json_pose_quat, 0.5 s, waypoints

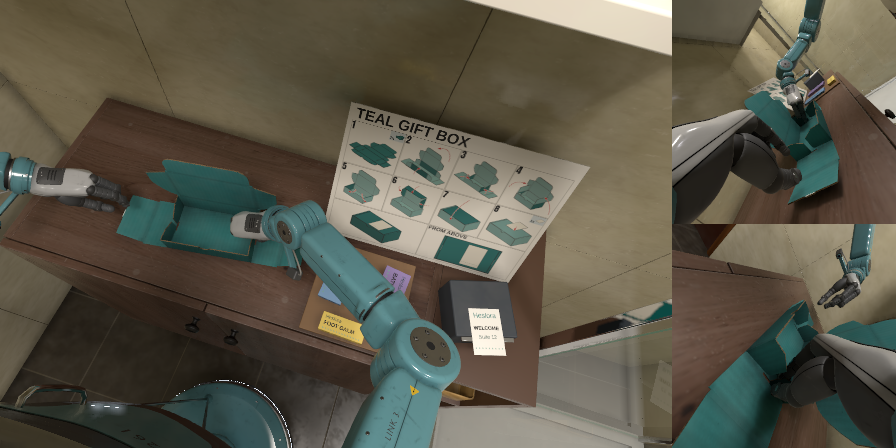R 515 -2 17, 34 5 -94, -13 99 0, 0, tips 16 40 124, 17 51 126, 6 45 64. L 458 265 78, 18 -42 -89, -33 83 -46, 12, tips 15 -27 124, 15 -66 125, 7 -43 74. Base. Camera 211 -199 797, 43 5 -90, 28 -96 8
{"right": {"position": [0.515, -0.002, 0.017], "rotation": [0.176, -0.065, 0.982, 0.013], "gripper": 0.000, "thumb": [0.016, 0.040, 0.124], "index": [0.017, 0.051, 0.126], "middle": [0.006, 0.045, 0.064]}, "left": {"position": [0.458, 0.265, 0.078], "rotation": [0.050, -0.183, 0.955, -0.229], "gripper": 0.012, "thumb": [0.015, -0.027, 0.124], "index": [0.015, -0.066, 0.125], "middle": [0.007, -0.043, 0.074]}, "base": [0.000, 0.000, 0.000]}

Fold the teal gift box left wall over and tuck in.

{"right": {"position": [0.516, -0.004, 0.012], "rotation": [0.174, -0.066, 0.982, 0.010], "thumb": [0.018, 0.059, 0.116], "index": [0.020, 0.033, 0.117]}, "left": {"position": [0.450, 0.277, 0.025], "rotation": [0.051, -0.185, 0.944, -0.268], "gripper": 0.013, "thumb": [0.016, -0.027, 0.125], "index": [0.015, -0.067, 0.125], "middle": [0.007, -0.043, 0.075]}}
